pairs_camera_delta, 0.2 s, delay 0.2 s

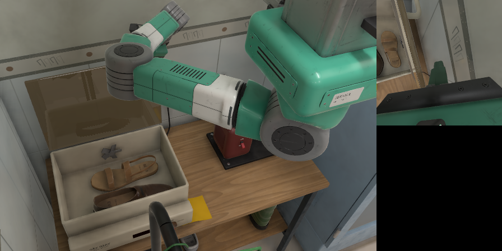R -158 -236 1224, -51 34 79, -30 -93 20, 0. Camera 1204, 4 -68 -74

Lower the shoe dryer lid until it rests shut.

position x=+22 y=+44 z=-46 rotation rx=-3.4 ry=+1.0 rz=-0.9 grip=+1
